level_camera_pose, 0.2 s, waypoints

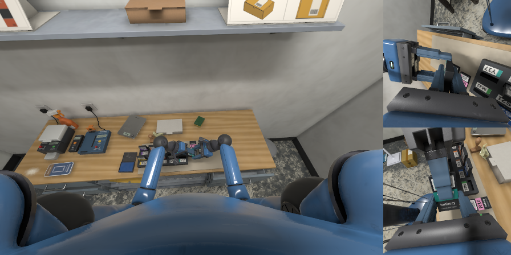R 18 770 298, -71 70 -4, -5 0 100, 51. L -3 759 297, 71 71 4, -71 71 -3, 18. Base. Camera 947, 0 84 54, 100 0 0
R504692324429570496495500600051 L499690324571571504429571497018 B500500500

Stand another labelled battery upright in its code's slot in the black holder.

R504692324429571496495500600062 L499690324571570504430571497015
